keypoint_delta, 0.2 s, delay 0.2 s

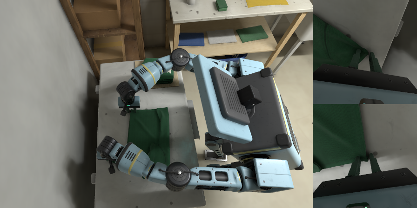R -166 1076 542, 1 100 0, -100 1 -1, 27. L -254 1073 269, -14 99 0, -99 -14 -1, 27. Base. Camera 1940, -2 88 48, 100 3 0

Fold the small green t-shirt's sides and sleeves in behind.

R505501500495501500505501500 L505503500507502501492500501 B500500500
